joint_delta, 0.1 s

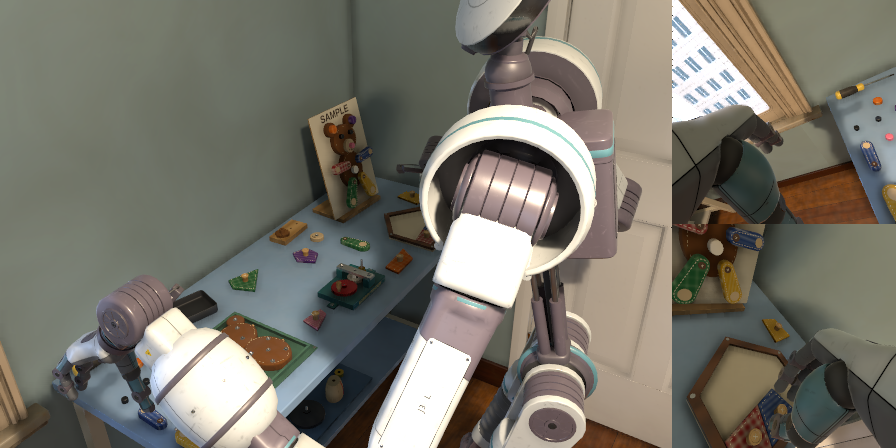R joints -22 34 31 121 9 -89 70, 314 -659 91, -2 0 -100, 22 -97 -1, 28, tips 21 34 153, 33 83 155, 9 82 154. L joints 23 31 6 116 31 -91 8, 624 397 241, 0 0 -100, -100 0 0, 119, tips 21 13 152, 30 -130 154, 6 -130 154. Torso joints 553. Base. Camera -65 1046 1045, 32 -81 -50, -94 -34 -4

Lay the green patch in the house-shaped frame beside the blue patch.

R495524465539528546448499t500500500i500498500m500500500 L500500499499499501500500 B500500500
